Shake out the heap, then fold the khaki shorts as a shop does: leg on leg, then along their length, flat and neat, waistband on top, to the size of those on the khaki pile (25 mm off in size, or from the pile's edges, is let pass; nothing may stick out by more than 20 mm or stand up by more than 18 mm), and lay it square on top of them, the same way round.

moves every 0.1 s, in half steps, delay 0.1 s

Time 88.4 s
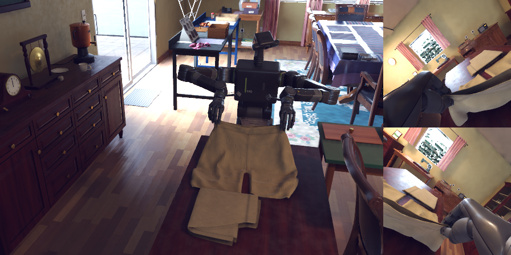C526 R541703686490587451481450415000t515538625i521550626m503548625r487547622l472549609e497668790 L623703668490587451518550585000t516460625i522447626m506449628r488453622l472451610e705686742

R491498467 L492498465 B481500500
R492494470 L492494470 B482500500
R493496468e519496478 L493498468 B482500500
R491498467 L493496468 B482500500
R493496468 L493496468 B482500500
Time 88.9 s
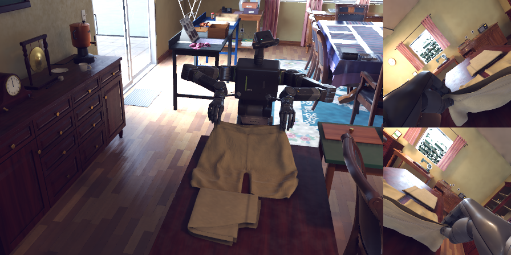C526 R541704686489587452481450415000t515538625i521550626m503548625r487547622l472549609e503668795 L623704668490587451518550585000t516460625i522447626m506449628r488453622l472451610e702685749

R492494470 L492494470 B482500500
R494496471 L492496470 B483500500
R494498471 L494498471 B483500500
R494498471 L494498471 B484500500
R492498472 L494498471e477494493 B484500500
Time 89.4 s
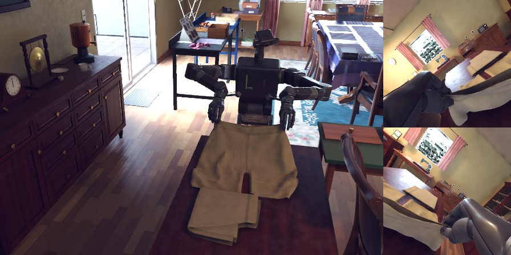C526 R541704686490587452481450415000t515538625i521550626m503548625r487547622l472549609e509668799 L623704668490587451518550585000t516460625i522447626m506449628r488453622l472451610e699685756

R492494474 L492496474 B485500500
R492496474 L493496472 B485500500
R494496475 L494496475 B485500500
R494496475 L496496476 B486500500
R495496478 L494496480 B487500500
